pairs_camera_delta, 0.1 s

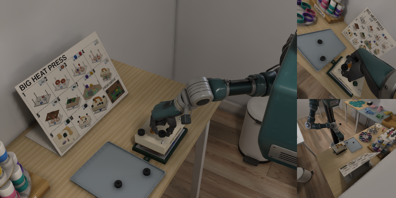R 46 112 1211, -1 74 67, -96 -19 20, 11, tips 15 28 124, 15 64 125, 7 44 63, -10 43 56, -22 42 51. Base. Camera 1024, -1 -75 -66

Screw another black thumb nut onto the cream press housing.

position x=+3 y=+3 z=+5 rotation rx=+0.0 ry=-0.2 rz=-0.9 grip=-11 thumb thumb_x=+1 thumb_y=+12 thumb_z=-3 index index_x=+1 index_y=-11 index_z=-3 middle middle_x=+0 middle_y=+0 middle_z=+0 ring ring_x=+0 ring_y=+0 ring_z=+0 little little_x=+0 little_y=+0 little_z=+0 | base forward=+0 left=+0 turn_left=+0.0
